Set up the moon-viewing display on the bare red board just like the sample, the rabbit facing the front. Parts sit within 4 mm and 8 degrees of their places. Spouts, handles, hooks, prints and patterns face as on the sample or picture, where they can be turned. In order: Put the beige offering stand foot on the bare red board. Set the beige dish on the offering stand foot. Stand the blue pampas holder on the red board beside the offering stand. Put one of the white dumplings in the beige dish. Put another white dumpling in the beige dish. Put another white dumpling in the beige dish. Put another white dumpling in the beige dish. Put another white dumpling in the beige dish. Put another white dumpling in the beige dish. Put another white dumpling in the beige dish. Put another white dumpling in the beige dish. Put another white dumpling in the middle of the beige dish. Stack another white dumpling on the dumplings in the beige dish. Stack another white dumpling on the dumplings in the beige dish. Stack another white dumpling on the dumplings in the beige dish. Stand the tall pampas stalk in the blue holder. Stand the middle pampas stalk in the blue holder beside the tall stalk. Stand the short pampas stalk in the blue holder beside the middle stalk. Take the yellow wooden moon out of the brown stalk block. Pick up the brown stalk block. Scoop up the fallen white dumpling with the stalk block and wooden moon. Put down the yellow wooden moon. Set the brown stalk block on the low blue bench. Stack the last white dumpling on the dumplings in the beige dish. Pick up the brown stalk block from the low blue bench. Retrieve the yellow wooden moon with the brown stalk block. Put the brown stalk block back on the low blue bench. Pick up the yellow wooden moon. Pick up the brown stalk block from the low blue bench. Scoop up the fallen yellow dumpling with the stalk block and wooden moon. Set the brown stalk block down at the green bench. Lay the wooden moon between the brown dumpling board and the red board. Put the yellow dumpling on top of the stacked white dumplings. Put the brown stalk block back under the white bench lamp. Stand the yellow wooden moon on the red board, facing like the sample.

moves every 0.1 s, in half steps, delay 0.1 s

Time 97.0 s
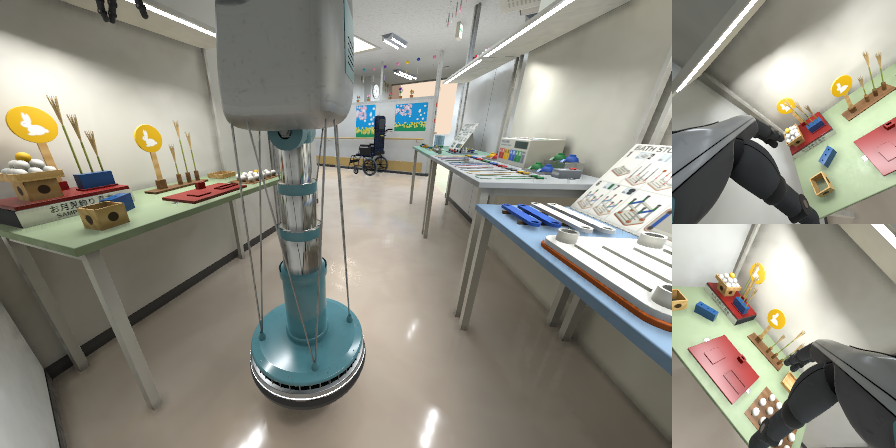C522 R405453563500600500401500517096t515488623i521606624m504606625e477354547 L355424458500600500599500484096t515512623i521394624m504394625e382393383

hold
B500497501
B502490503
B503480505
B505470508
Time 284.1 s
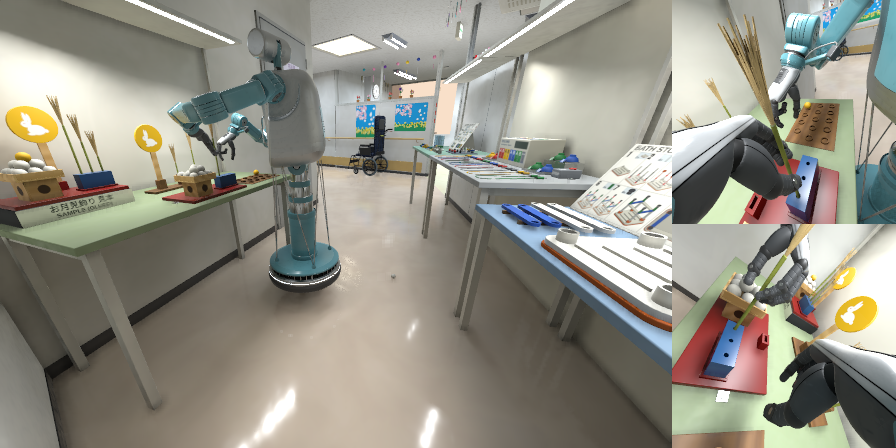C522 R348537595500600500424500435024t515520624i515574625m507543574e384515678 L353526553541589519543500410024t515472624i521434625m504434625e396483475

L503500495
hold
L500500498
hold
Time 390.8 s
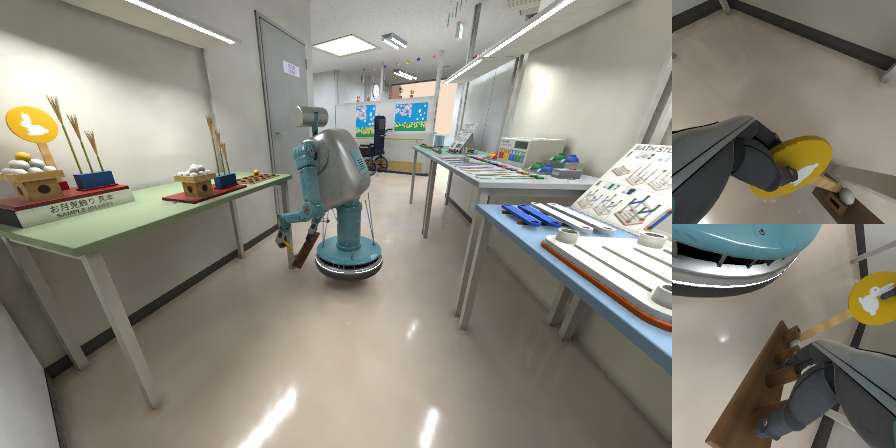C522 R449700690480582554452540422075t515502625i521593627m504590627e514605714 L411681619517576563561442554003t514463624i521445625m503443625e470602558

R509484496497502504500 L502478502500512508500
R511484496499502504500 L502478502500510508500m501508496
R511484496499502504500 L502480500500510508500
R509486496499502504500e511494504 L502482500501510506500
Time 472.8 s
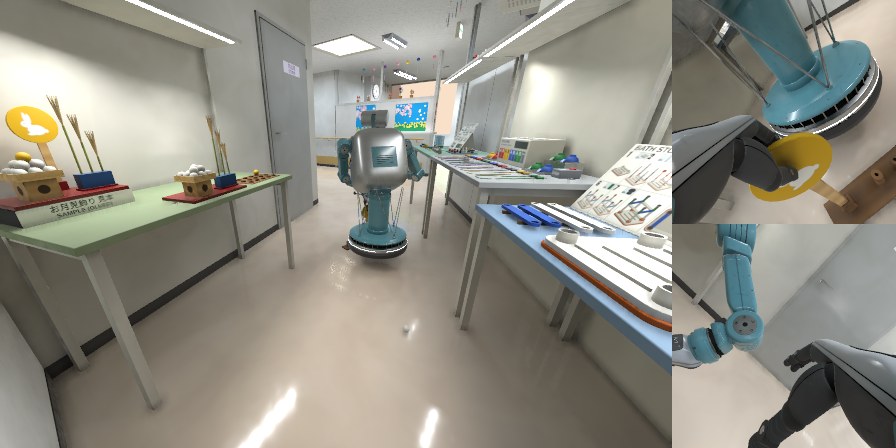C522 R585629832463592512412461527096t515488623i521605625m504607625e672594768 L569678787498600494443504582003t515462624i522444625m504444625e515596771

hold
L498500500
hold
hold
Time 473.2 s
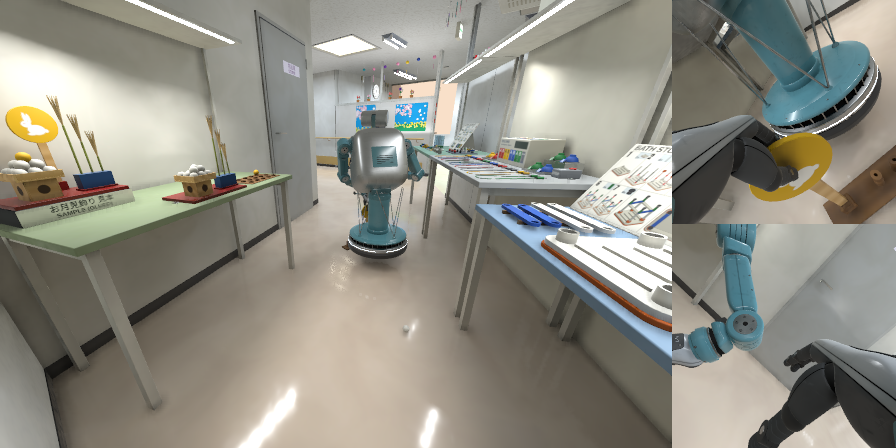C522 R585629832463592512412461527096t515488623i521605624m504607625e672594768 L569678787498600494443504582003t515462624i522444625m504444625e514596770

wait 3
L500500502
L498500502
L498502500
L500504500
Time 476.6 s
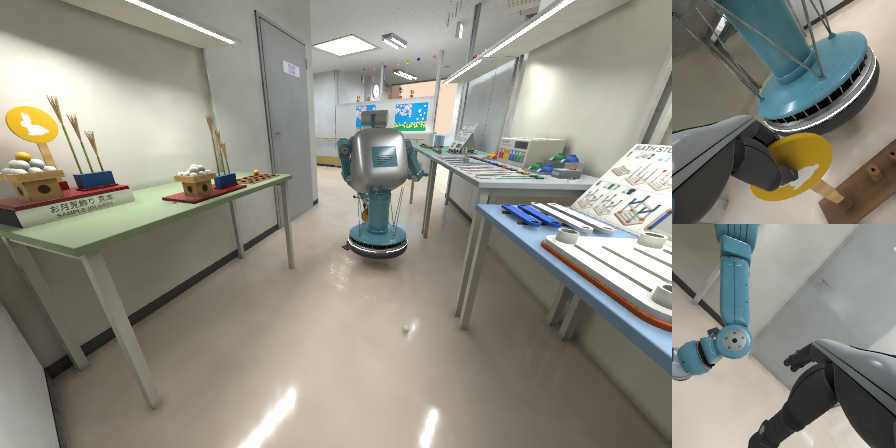C522 R585629832463592512412461527096t515488623i521605624m504607625e672594768 L568686787498600494443504582003t515462624i522444625m505444625e523594772

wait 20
Lt502479492m500508496
hold
hold
hold
hold
hold
L498502498502500498500
L497502495503500496500
L495500493505500495500
L495498493507500493500
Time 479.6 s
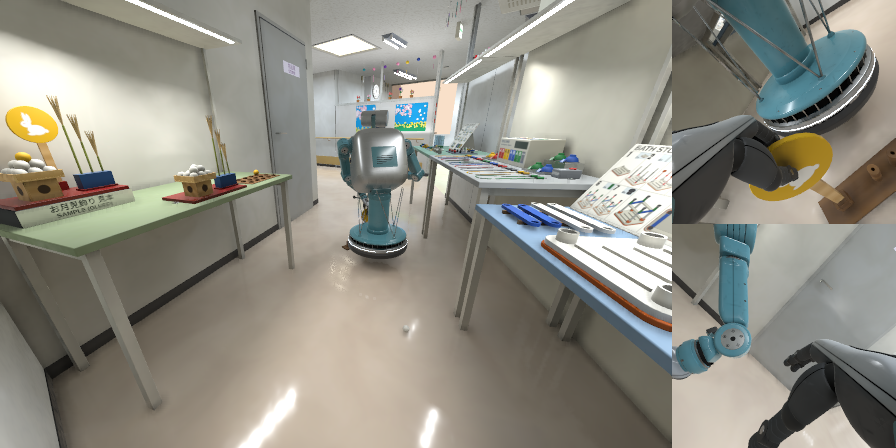C522 R585630832463592512412461527096t515488623i521605625m504607625e672594768 L568687786499600495443504582003t515462624i522444625m505444625e521595771

L492498490507500493500
L490496488505500493500
L486492487505500493500
L484484487505500493500
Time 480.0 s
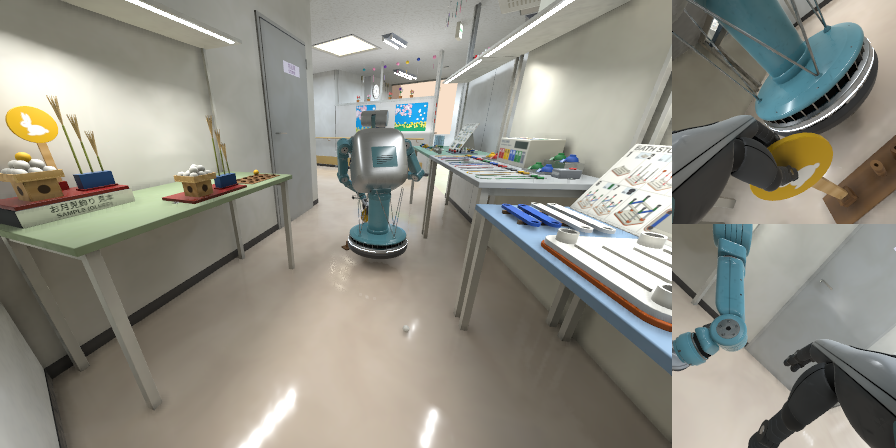C522 R585630832463592512412461527096t515488623i521605625m504607625e672594768 L567686784504600500443502582003t515462624i522444625m505444625e512597769

L482482488504500493500
L482482486504500493500
L482482486504500493500
L482480486505500493500
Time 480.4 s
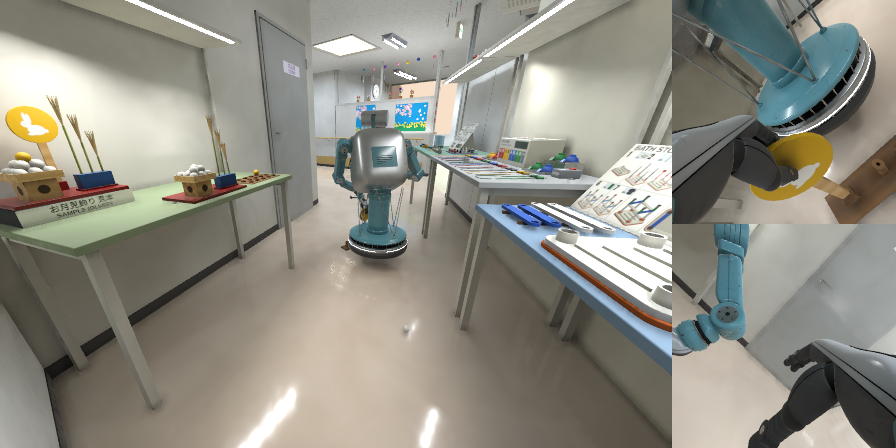C522 R585630832462592512412461527096t515488623i521605625m504607625e672594768 L563683782509600504443502582003t515462624i522444625m505444625e502598765

L482482488505500493500
L480484486504500493500
L480484486504500493500
L480484486505500493500
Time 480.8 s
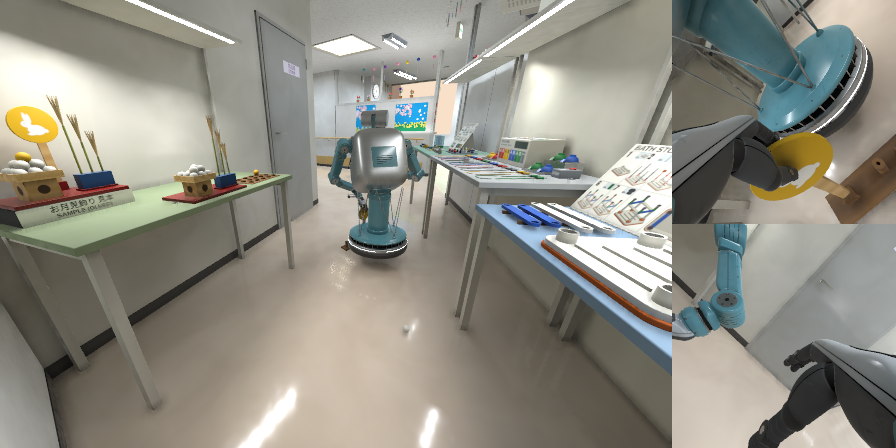C522 R585630832462592512412461527096t515488623i521605624m504607625e672594768 L560679779514599507443502582003t515462624i522444625m505444625e493598761

L480484486505500493500
L480486486504500493500
L482486486504500493500
L486488489503500495500
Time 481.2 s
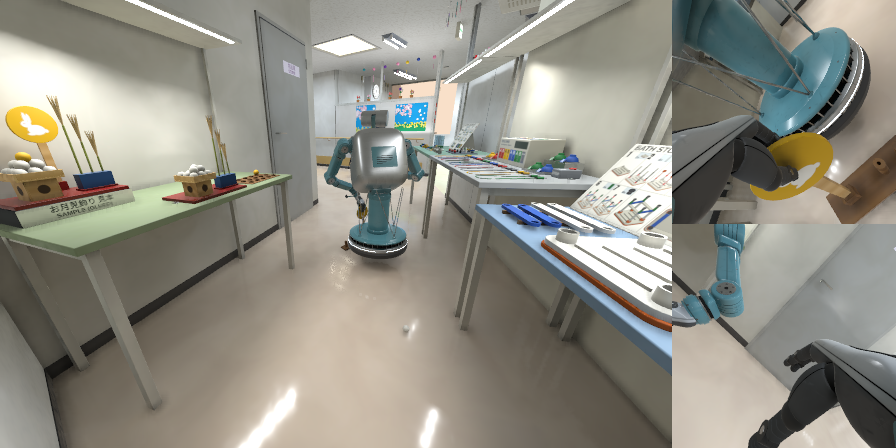C522 R585630832463592512412461527096t515488623i521605624m504607625e672594768 L556676776519598511443502582003t515462624i522444625m505444625e485597757

L491492494
L496496497
hold
hold
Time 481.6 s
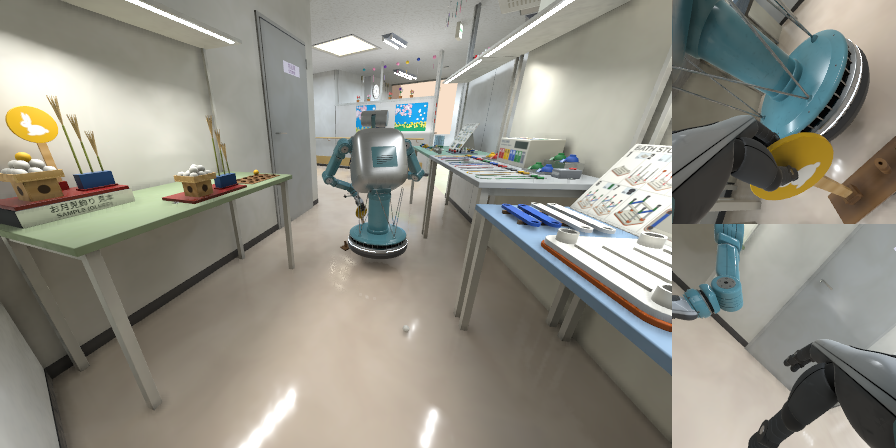C522 R585630832463592512412461527096t515488623i521605625m504607625e672594768 L554675775521597512443502582003t515462624i522444625m505444625e481596755

hold
hold
hold
hold
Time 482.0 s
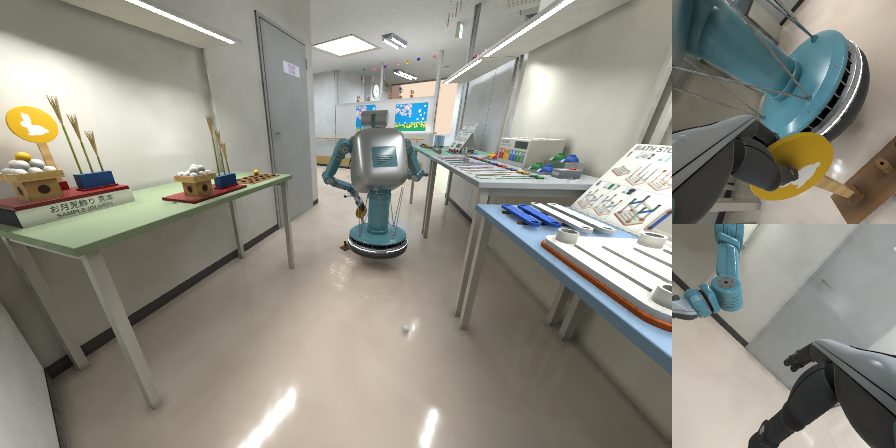C522 R585630832463592512412461527096t515488623i521605624m504607625e672594768 L554675775521597512443502582003t515462624i522444625m505444625e481596755

hold
hold
hold
hold
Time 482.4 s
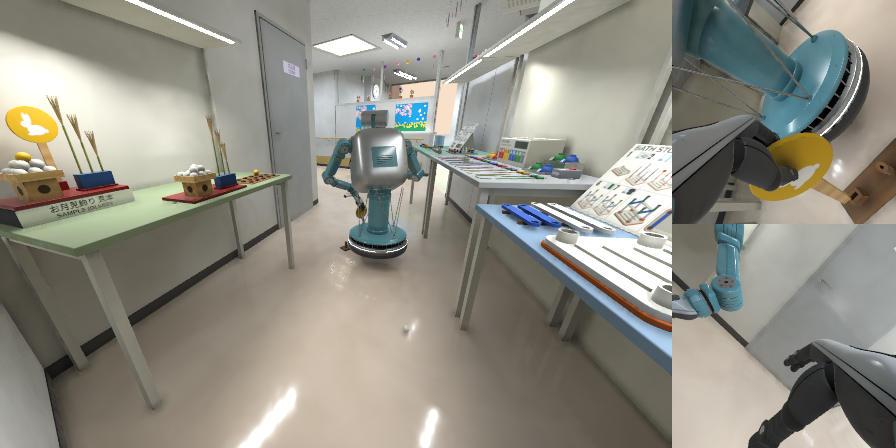C522 R585630832463592512412461527096t515488623i521605624m504607625e672594768 L554675775521597512443502582003t515462624i522444625m505444625e481596755

hold
hold
hold
hold
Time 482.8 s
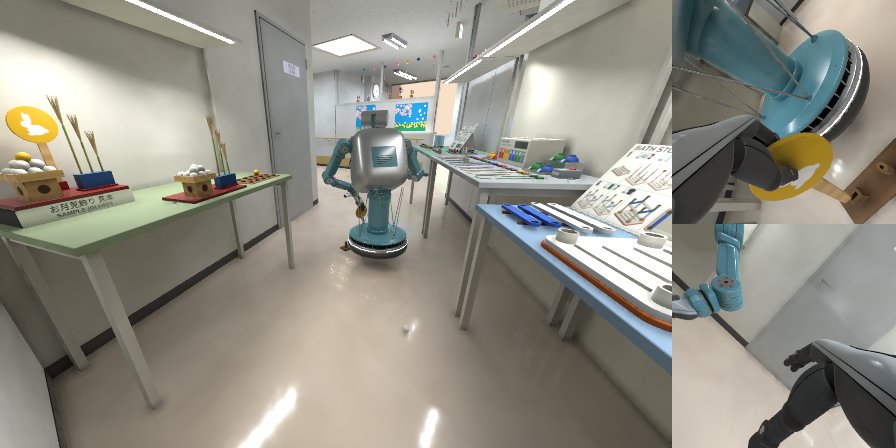C522 R585630832463592512412461527096t515488623i521605625m504607625e672594768 L554675775521597512443502582003t515462624i522444625m505444625e481596755

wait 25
Lt503478491
hold
hold
hold
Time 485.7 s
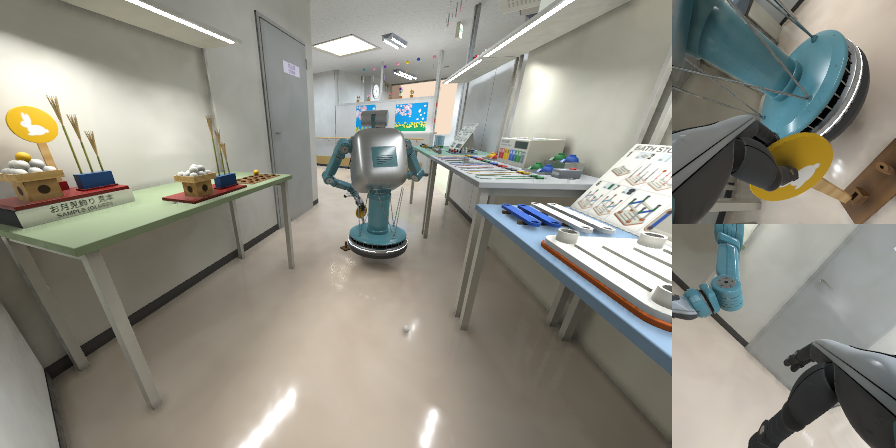C522 R585630832463592512412461527096t515488623i521605625m504607625e672594768 L554675775521597512443502582003t515462624i522444625m505444625e481596755

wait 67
Lt501478491i498512495
hold
hold
hold
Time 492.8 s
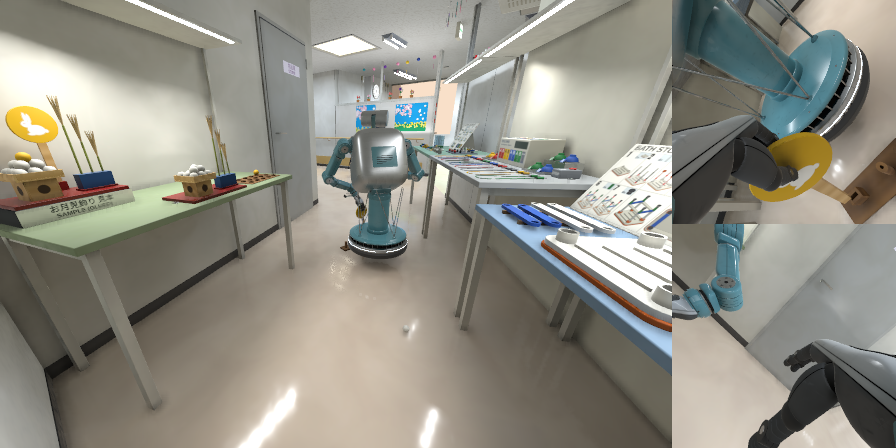C522 R585630832463592512412461527096t515488623i521605625m504607625e672594768 L554675775521597512443502582003t515462624i520444625m505444625e481596755

hold
Li500511496
hold
hold
hold
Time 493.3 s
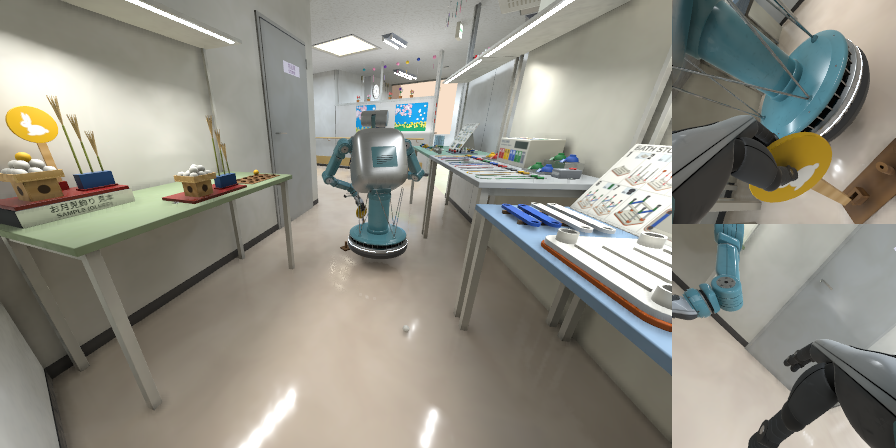C522 R585630832463592512412461527096t515488623i521605625m504607625e672594768 L554675775521597512443502582003t515462624i520443625m505444625e481596755

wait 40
L500488500
L500472500
L498454500
L498444500
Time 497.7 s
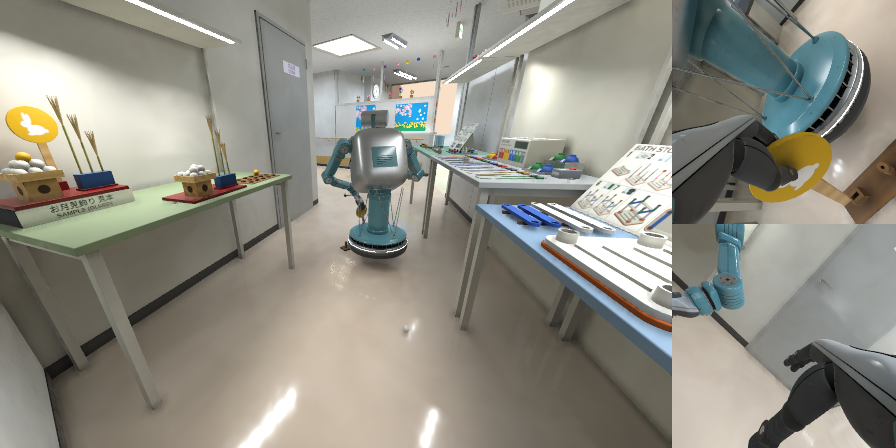C522 R585630832463592512412461527096t515488623i521605625m504607625e672594768 L554672775521597512443502582003t515462624i520443625m505444625e480595755

L500450500
L500464500
L500480500
hold
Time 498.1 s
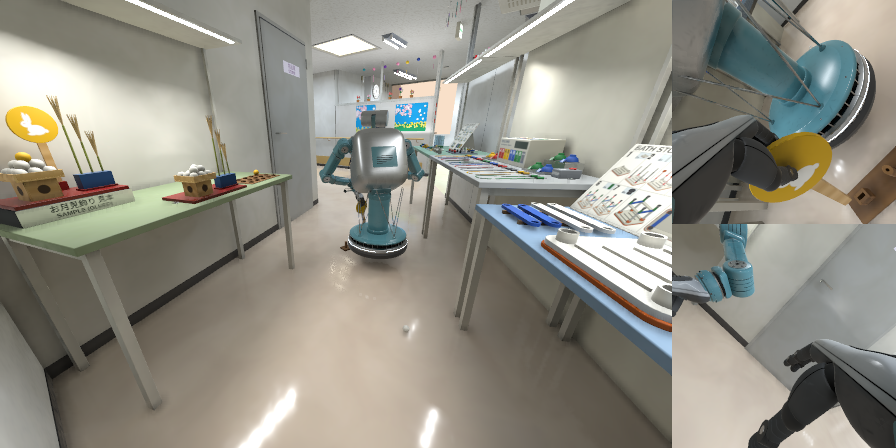C522 R585630832463592512412461527096t515488623i521605625m504607625e672594768 L554662775521597512443502582003t515462624i520443625m505444625e476592756

hold
hold
hold
L500502500500498500500
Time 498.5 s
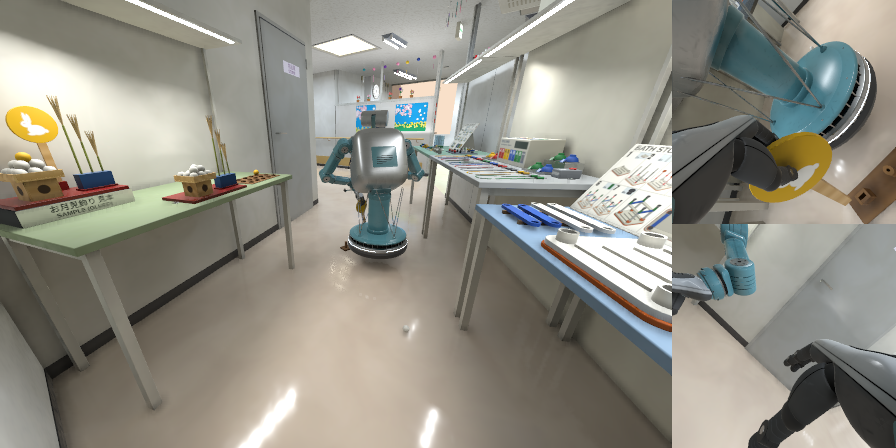C522 R585630832463592512412461527096t515488623i521605624m504607625e672594768 L554661775521597512443502582003t515462624i520443625m505444625e476592756

L497506495500494500500
L492512490500486502500
L488516487499478504500t501479491i500512495e484498480
L487520485497470504500e478496475
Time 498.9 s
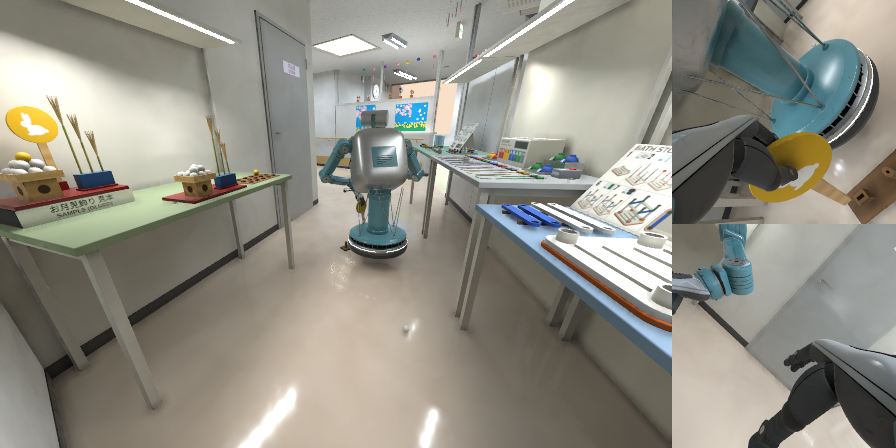C522 R585630832463592512412461527096t515488623i521605624m504607625e672594768 L553662774520597513439502579003t515462624i520443625m505444625e475592754

L485522485497462504500e477494471
L487520485495458503500e478492469
L488516487495456503500e478490475
L492514490497456504500e479490482
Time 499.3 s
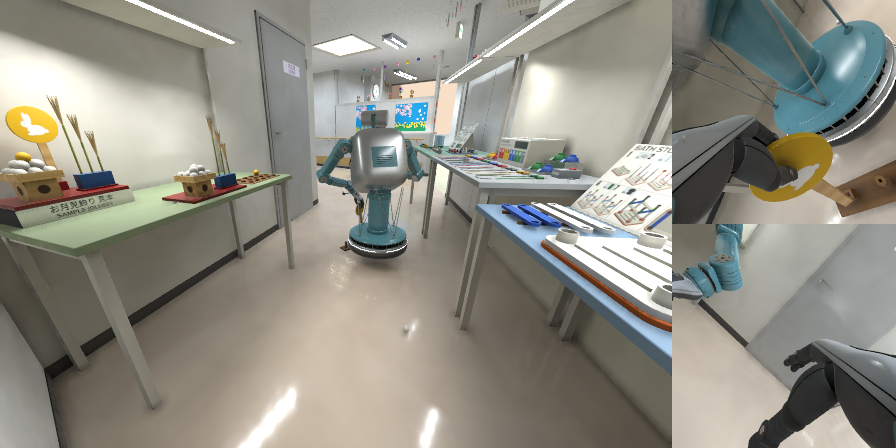C522 R585629832463592512412461527096t515488623i521605625m504607625e672594768 L550667771513598515421502561003t515462624i521444625m505444625e470591748

L495512493497456504500e482490488
L497510495496458501500e485492491
L498508498496460501500e489494492
L500506498496460501500e491496492
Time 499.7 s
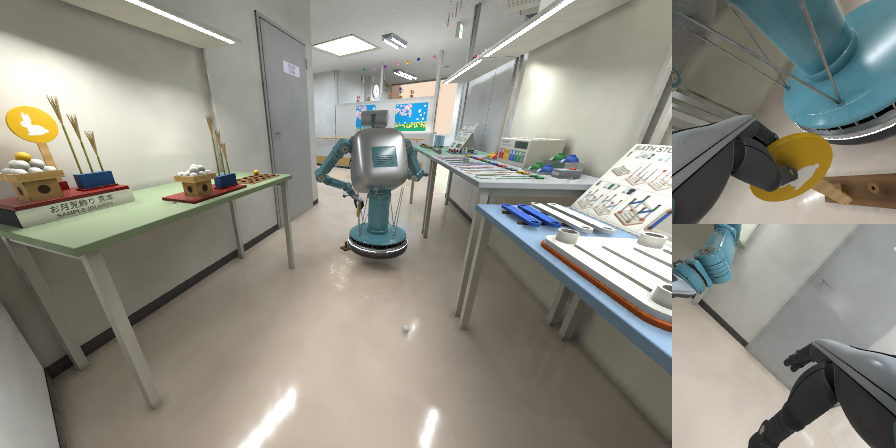C522 R585630831463592512412461527096t515488623i521605625m504607625e672594768 L548670769506599516405501532003t515462624i521444625m505444625e466589745

L502504498496460501500e496498491
L504504501496462501500e498500489
L506504501496462499500e501504486
L505502503496460499500e504506482
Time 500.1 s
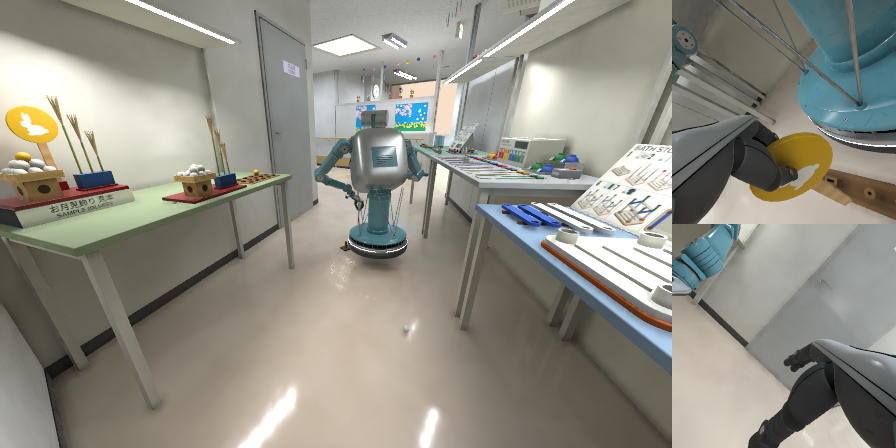C522 R585629832463592512412461527096t515488623i521605625m504607625e672594768 L548671769501599514400500504003t515462624i521444625m505444625e465589743

L505502503496460499500e506508481
L509502506496458499500e509510484
L511502504496458499500e511514484
L513500507496456499500e515514489
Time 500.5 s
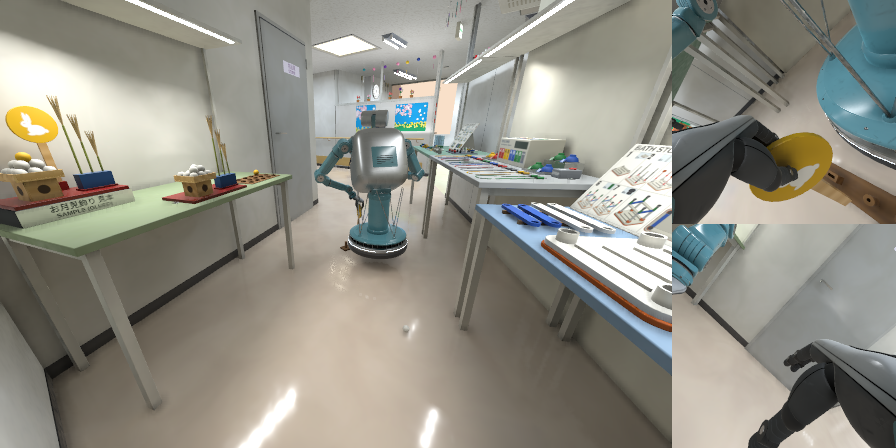C522 R585629832463592512412461527096t515488623i521605624m504607625e672594768 L550672770498599511403501475003t515462624i521444625m505444625e467590740

L515498507496456499500e518514493
L516496511496454499500e520514500
L518496512496452497500e524516505
L522494515496450497500e528518514
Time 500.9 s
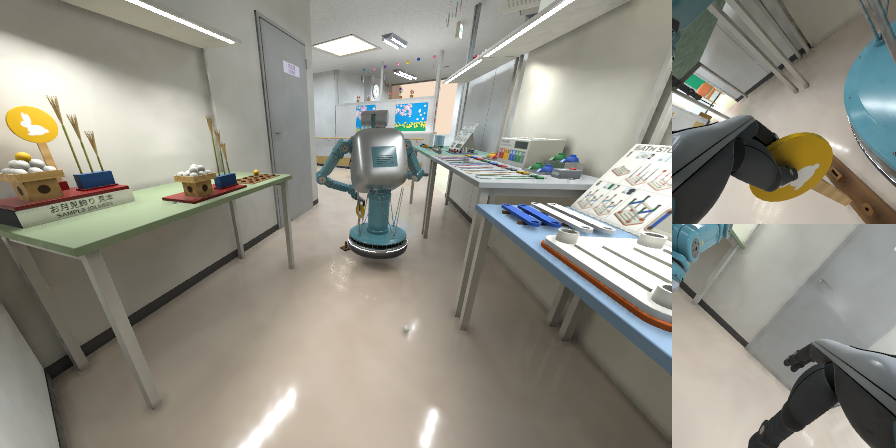C522 R585629832463592512412461527096t515488623i521605625m504607625e672594768 L553671771496600507416500446003t515462624i521444625m505444625e470593738

L524492515496450497500e533518521
L527490518496448497500e538518526
L529486520497446495500e543518529
L531484520499448496500e547518532
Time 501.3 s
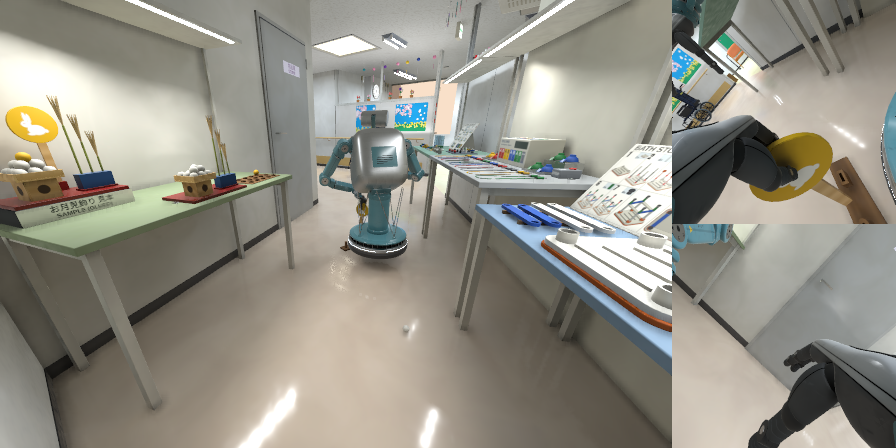C522 R585629832463592512412461527096t515488623i521605625m504607625e672594768 L558670774496600503441500419003t515462624i521444625m505444625e476597742

L531482520499452496500e549516530
L529480518499456496500e548514526
L525478517499462496500e543510521
L522480515498468498500e537508518
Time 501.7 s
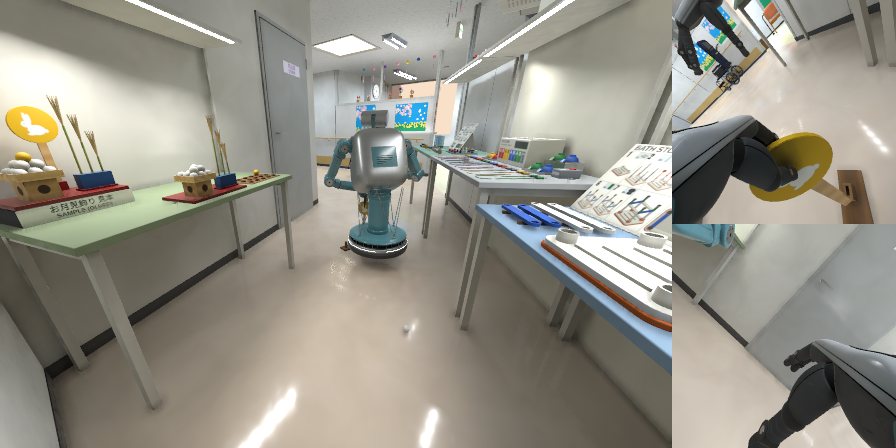C522 R585629832463592512412461527096t515488623i521605625m504607625e672594768 L564666779499600501474501404003t515462624i521444625m505444625e486600748

L518484512498474498500e532508515
L515486509498482498500e524506511
L509490506500488500500e517502507
L505494503500494500500
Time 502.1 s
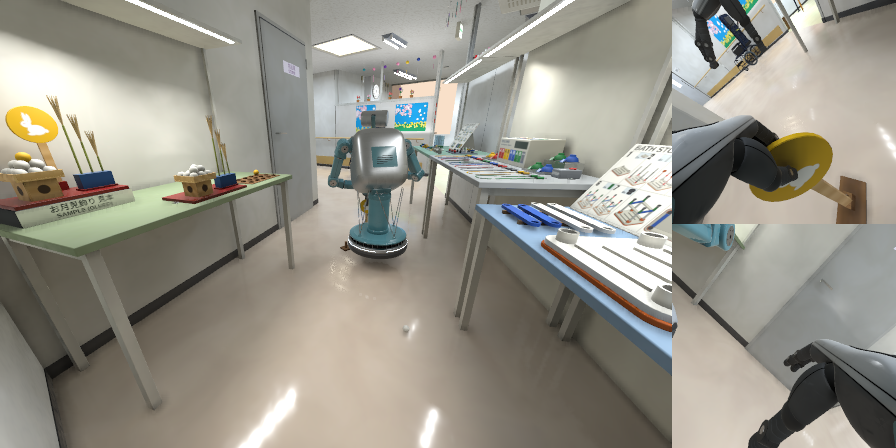C522 R585630832463592512412461527096t515488623i521605624m504607625e672595768 L568662781502600500493500400003t515462624i521444625m505444625e493602751

hold
hold
hold
hold
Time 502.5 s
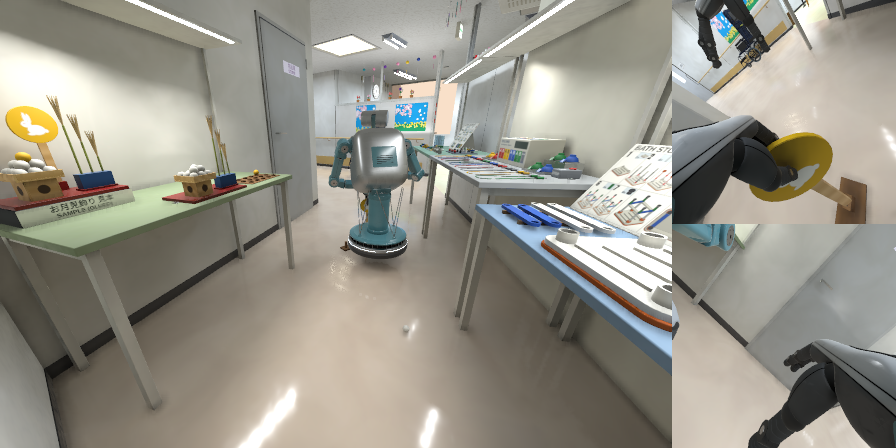C522 R585630832463592512412461527096t515488623i521605624m504607625e672594768 L569662782502600500496500400003t515462624i521444625m505444625e494602752

hold
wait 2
R505510507502502500500
R513528517505504497500e491508494
R521550527505506493500e480516490
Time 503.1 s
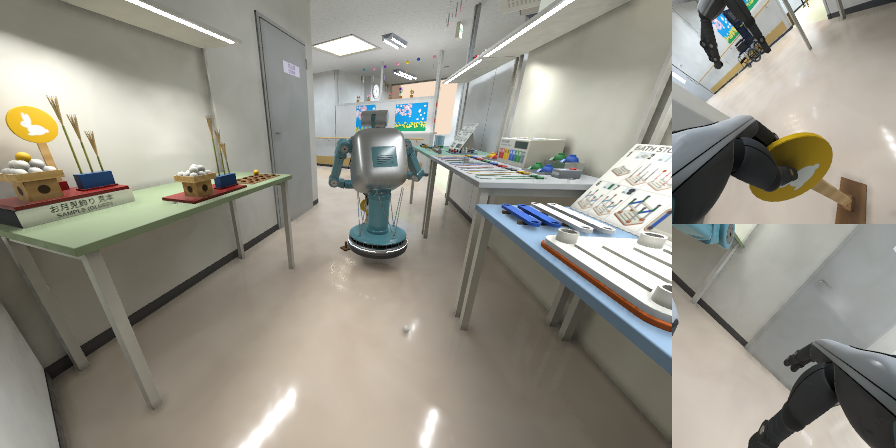C522 R586631833463592513412461528096t515488623i521605625m504607625e672594768 L569662782502600500496500400003t515462624i521444625m505444625e494602752

R531574531506508489500e471522484
R541596529507510485500e464524478
R551618518506510483500e458526475
R555636501502508480500e453528472
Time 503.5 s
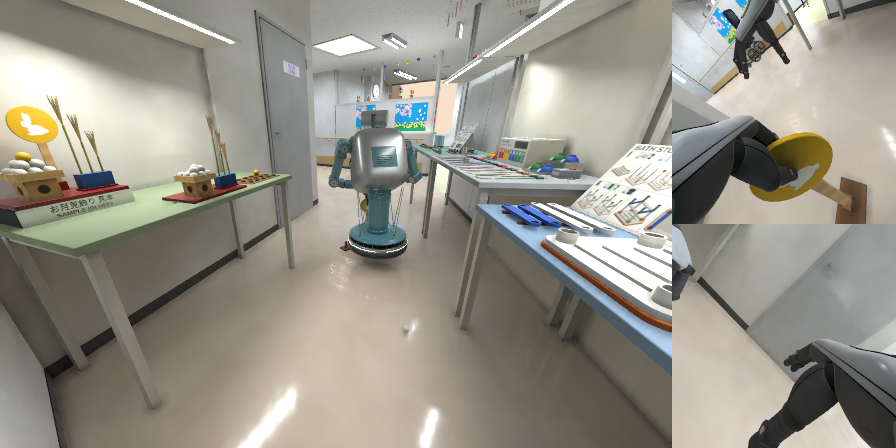C522 R593648839472594519411467531096t515488623i521605624m504607625e666599765 L569662782502600500496500400003t515462624i521444625m505444625e494602752

R556650475498506477500e447528467
R552656445495504476500e446524465
R543656417491500476500e444520462
R531646394486496479500e446518465
